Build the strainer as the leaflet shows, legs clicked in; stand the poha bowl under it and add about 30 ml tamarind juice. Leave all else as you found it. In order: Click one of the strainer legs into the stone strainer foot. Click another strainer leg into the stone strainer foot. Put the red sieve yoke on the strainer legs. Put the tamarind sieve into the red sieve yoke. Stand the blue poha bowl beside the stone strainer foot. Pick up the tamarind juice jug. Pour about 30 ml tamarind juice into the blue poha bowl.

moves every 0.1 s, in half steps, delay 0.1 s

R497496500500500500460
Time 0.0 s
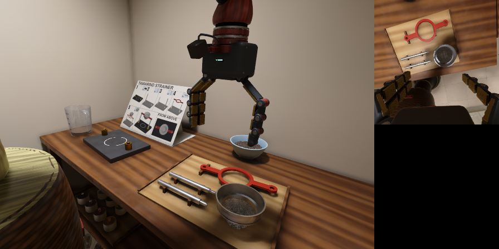C519 R523534348501600500568500427132e443400325

R500498497500498500460
R504500492502494499460
R511502481503486500500
R519502472504480499500
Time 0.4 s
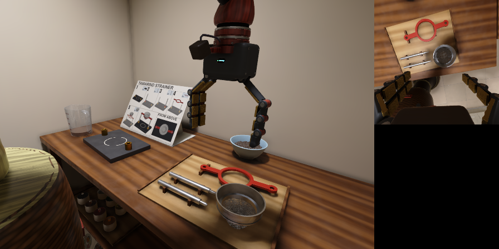C519 R523534347501600501571500429132e444400325

R526504465504474499500
R532506460507468499460
R534508456507464499460
R534508456506464498460
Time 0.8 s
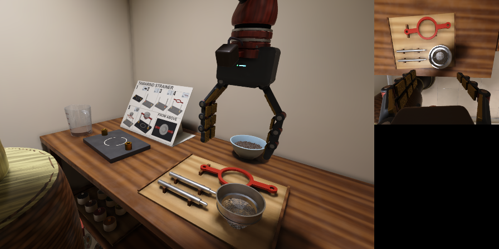C519 R530536339500600505584503446106e448402322

R532508457504466499460
R531508458504466499460
R532506457506464498460
R532506457507464499460
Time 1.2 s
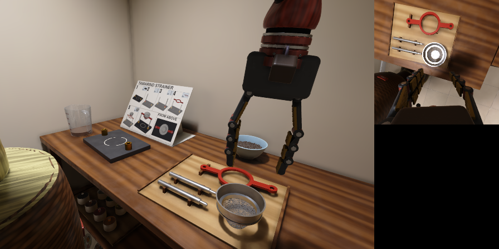C519 R537538330498600509595505470069e456405318

R532506457507466499500
R532508457506466498500
R532508457506464498500
R529508456504464499500
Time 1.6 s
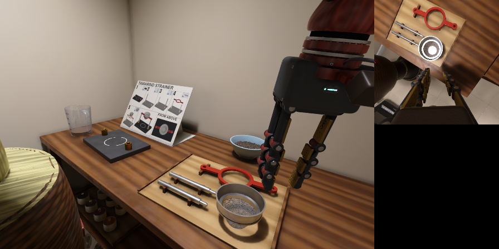C519 R545541320495599514600506497034e463409314

R531506458504464499500
R531506458507466499500
R532508457507466499500
R534508456506464498500
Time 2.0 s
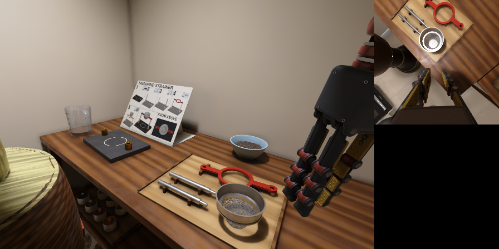C519 R552543311491598517597505523033e472414309

R532506457506464498500
R529506456506466498500
R531508458507466499500
R532508457506464501500
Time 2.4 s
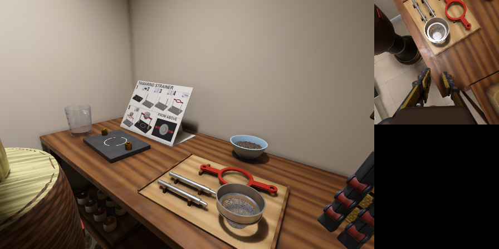C519 R560545302486597518587503548033e480420304

R529508459504466499500
R526506465504472499500
R517500474503478498500
R509500483503486498500
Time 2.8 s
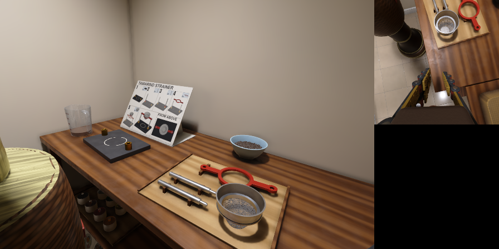C519 R567547293482597518574501568033e488428299

R504498492502492499500
R500498497
hold
hold
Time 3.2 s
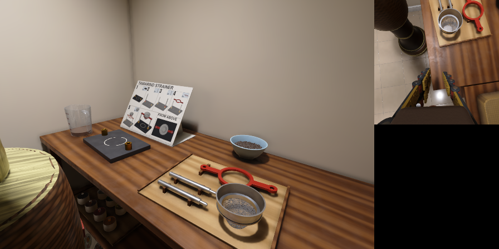C519 R568547291481596518570500572034e490430298

hold
hold
hold
R494492499
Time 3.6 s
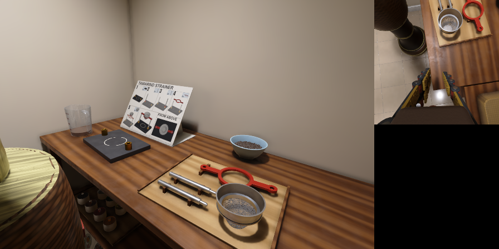C519 R568547291481597518570500571034e490430298

hold
hold
R496496501
hold
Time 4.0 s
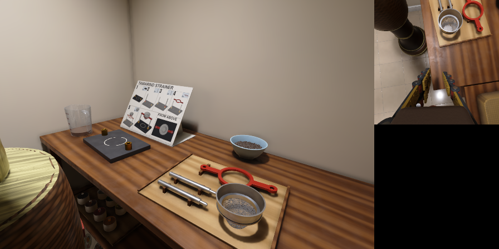C519 R568547291481597518570500571034e490430298

hold
B499504502
B498514505
B496526508
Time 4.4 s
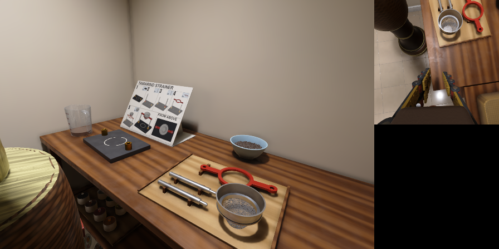C519 R567547292481596518570500572034e489430298

B494537512
B493546516
B492554519
B490560521
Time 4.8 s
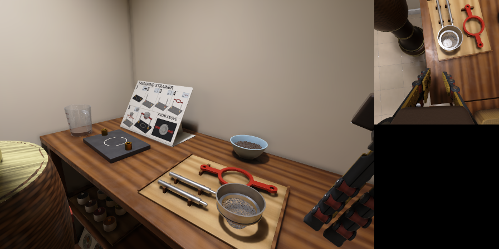C519 R553546310481597517567500574034e477429311

B489564522
B489566522
B490566522
B490563522
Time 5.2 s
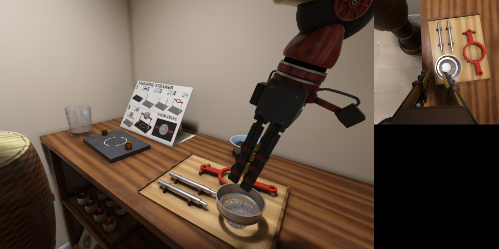C519 R531547336479597516562500579034e456430331

B490558520
B492551517
B494542514
B495531511
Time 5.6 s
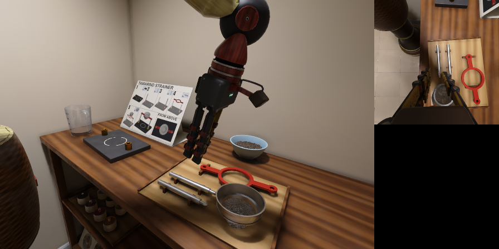C519 R510547358479597515557500582034e435430350

B496520507
hold
hold
hold
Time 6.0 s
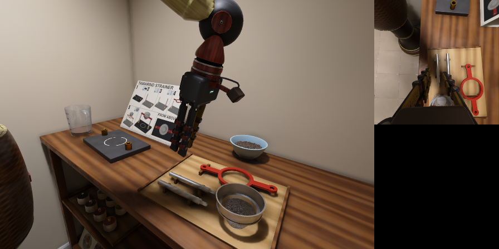C519 R504547364479597514556500583034e427430356

hold
hold
hold
hold
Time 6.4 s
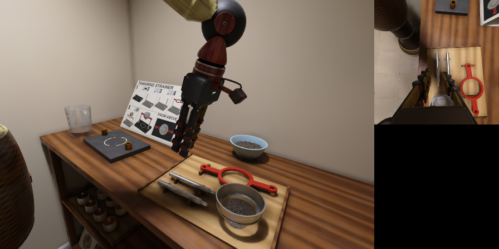C519 R504547364478597515556500583033e426430356

hold
hold
R499506498
R500518500
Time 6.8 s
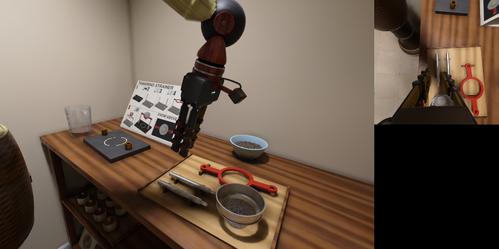C519 R504547364478597515556500583034e426430356

R502540499
R505558497
R505576497
R506578499
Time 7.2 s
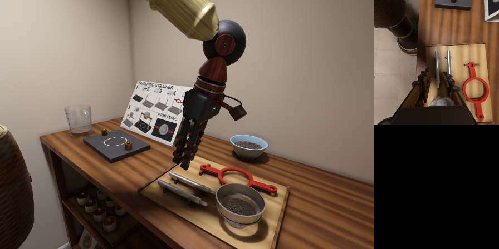C519 R506557363478596515556500583034e430435356

R499570503
R495554503
R492534502
R494516501
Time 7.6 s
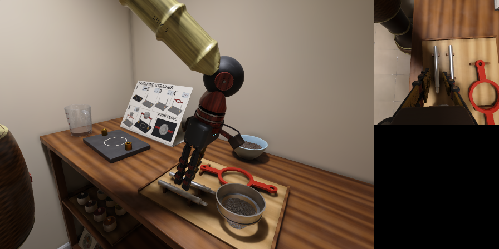C519 R506572364478596515556500583034e435443356

R496502502
hold
R497496499
hold
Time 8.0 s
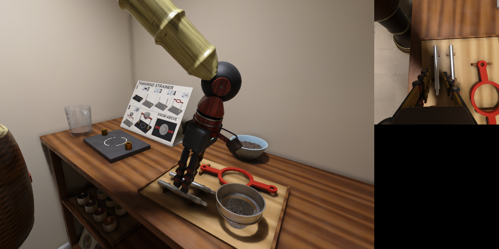C519 R506574364478596515556500583033e436445356

R497498499500500500494
R496504500
R492512502
R489524506
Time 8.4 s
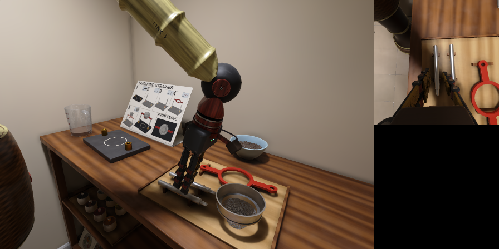C519 R506575364478596515556500583034e436445356

R488534507
R488534507
R488526504
R492514502
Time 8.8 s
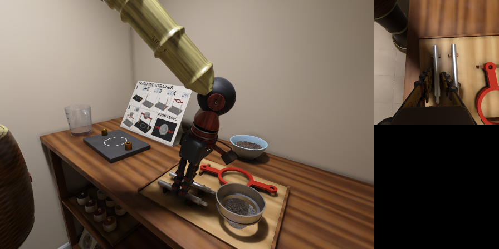C519 R504582366478596515556500583027e438448357

R494506501
R496500500
hold
hold
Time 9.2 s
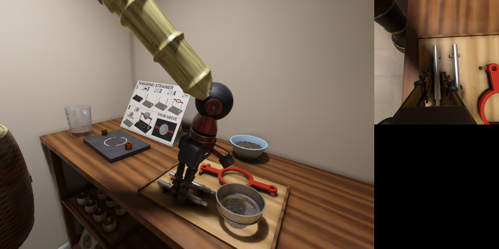C519 R503584366478596515556500583027e438449357

hold
R498496501499500498472
hold
hold
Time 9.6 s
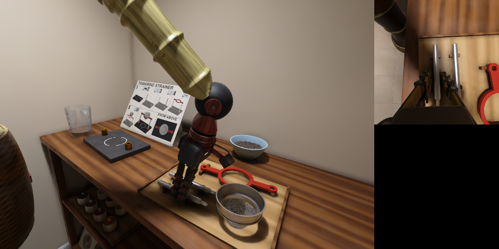C519 R503584366479597514556500583028e438449357

hold
hold
hold
hold
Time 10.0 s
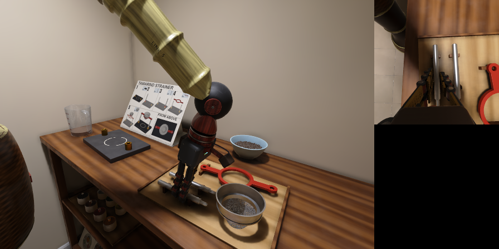C519 R503584366479597514556500583016e438449357

hold
hold
R497496499
R497492499
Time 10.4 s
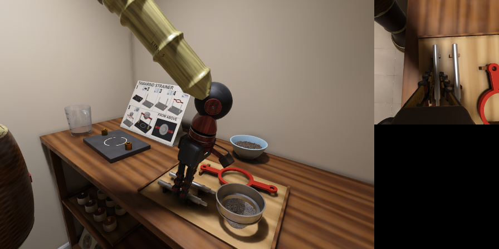C519 R503584366479597514556500583015e438449357

R497484499
R495470503498502501500
R490458507496506502500
R482450514491510505500
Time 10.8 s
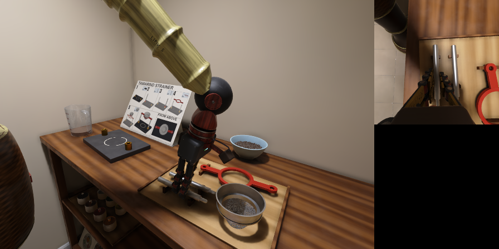C519 R503581366479597514557501582015e437447357

R474448523486516508500
R467454531481520510500
R460464539477524512500
R455470544475526513500
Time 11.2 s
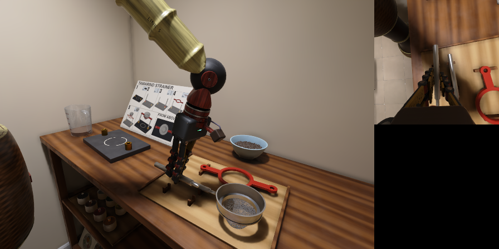C519 R497571372475597506567513573015e433440362

R454474545475528513500
R454476545474528511500
R452478546475526513500
R452478546475526513500
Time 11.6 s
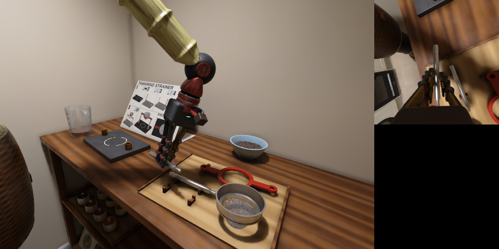C519 R488567382466594494578531554015e430437371

R452478546475526513500
R452478546475526513500
R453480548475528513500
R451480549475528513500
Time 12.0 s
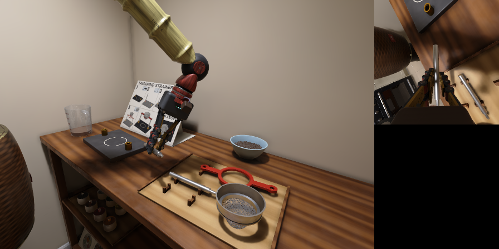C519 R478563392456588484583547531015e428437380

R451480549477528512500
R452480546477526512500
R452482546475526513500
R451484549475528513500
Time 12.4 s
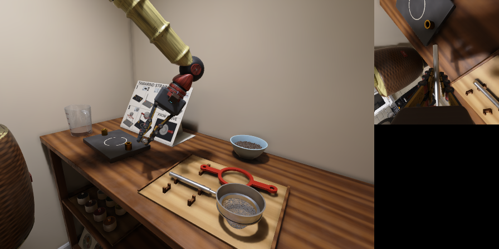C519 R468559402445581479582557504015e428439387

R451482549477528512500
R450482547477526512500
R453482548475528513500
R453484548475528513500
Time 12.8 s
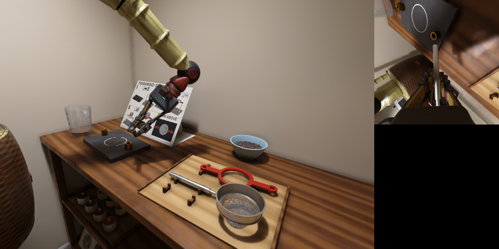C519 R458557413434571477575562477015e428442394

R451484549477528512500
R449484550477528512500
R451484549475528513500
R450486547475526513500
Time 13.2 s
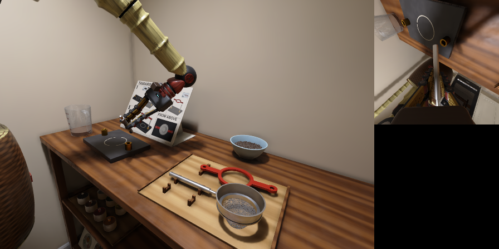C519 R449554424423561480562562451015e428446400

R453486548477528512500
R451486549476528510500
R451486549474528511500
R451486549475528513500
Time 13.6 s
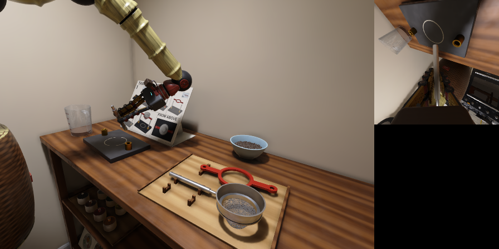C519 R439551434415551485545555430015e427448404

R452488550477528512500
R451488549477528512500
R451488549477528512500
R452488550477528512500
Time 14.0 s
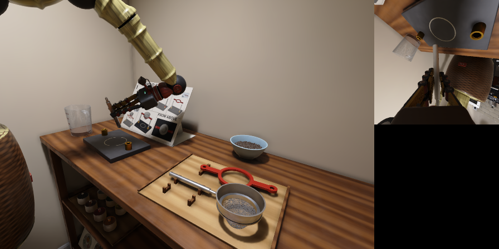C519 R429549445409541494525544413015e426450408

R452490550476528510500
R452492550476530510500
R451492549476530510500
R452494550477528512500
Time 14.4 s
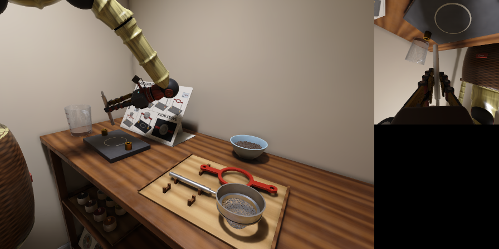C519 R419548456406533507503528404015e423449411

R454496549475528513500
R456504549476528510500
R459512542478526509500
R466518534481522508500
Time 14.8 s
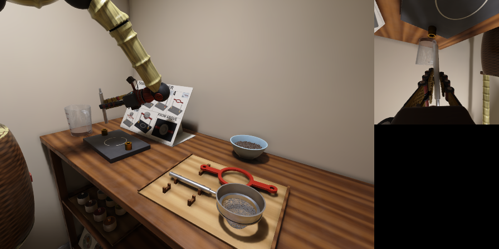C519 R409549467406528520482509402015e420449414

R476526524488516507500
R487526514495510503500
R493520504498506501500
R497510499
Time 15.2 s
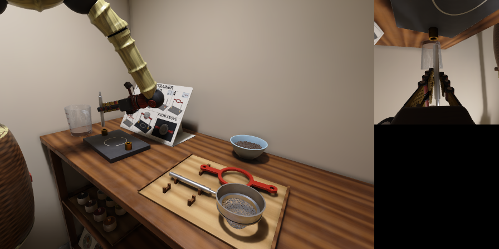C519 R405554472407525527472501404015e420451416

hold
hold
hold
R498502501
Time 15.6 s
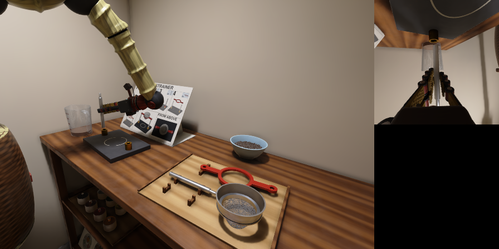C519 R405555472407526528472501404015e420452416

R499508503
R500520504
R499528503
R498532501
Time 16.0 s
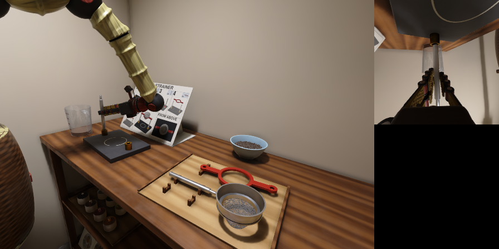C519 R405559473407526527472500404015e421454417

R497532499499500498500
R499524498
R499516498
R499514498
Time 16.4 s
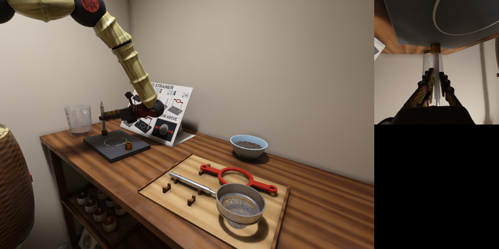C519 R405565473407526527472500404015e423460419

R499518498
R497522499
R499520498
R499512498
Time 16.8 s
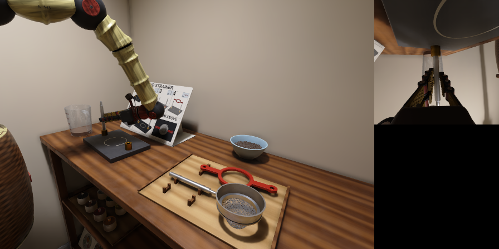C519 R405567473407525526473501404015e423462419

R497502499
R497492499
R497484499
R499480498
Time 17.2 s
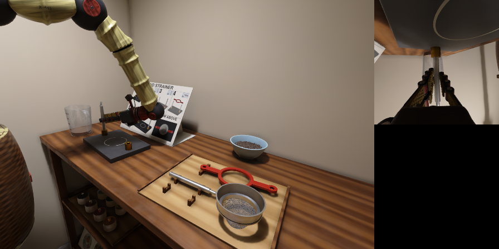C519 R405568473407526527472501404015e423463419

R499476498
R499476498
hold
hold
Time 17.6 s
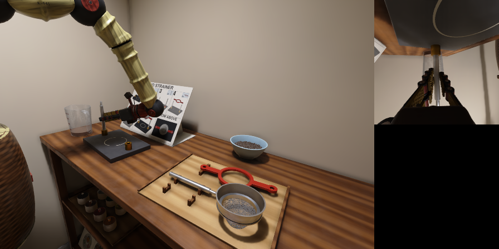C519 R405566473408528527472501404015e422459418

hold
R499496498500500500500
hold
hold
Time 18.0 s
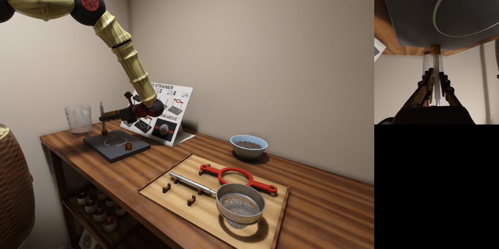C519 R405566473408528527472501404015e422459418

hold
hold
hold
hold
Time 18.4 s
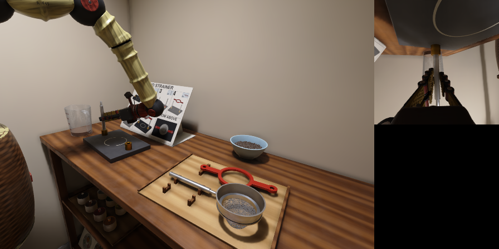C519 R405566473408528527472501404015e422459418

hold
hold
hold
hold
